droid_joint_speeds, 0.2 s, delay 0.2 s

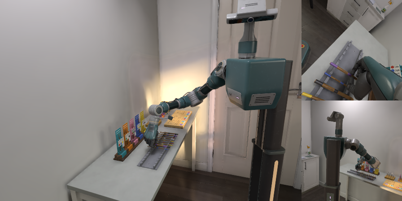R joints 26 46 -40 96 62 -68 -34, 486 -198 48, -7 -22 -97, 45 86 -23, 0, tips 18 35 106, 19 54 108, 7 43 69, -10 41 62, -22 40 56. Torso joints 793. Base. Camera 523 851 625, -3 -96 -26, -100 4 -5

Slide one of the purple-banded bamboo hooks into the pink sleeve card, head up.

[-0.41, 0.44, 0.26, 0.51, -0.73, 0.89, -0.07, 1.00, 0.000, 0.000, 0.000, 0.000, 0.000, 0.000, 0.000, 0.000, 0.000, 0.000, 0.000, 0.000, 0.000, 0.000, 0.000, 0.000, 0.000, 0.000, 0.00]
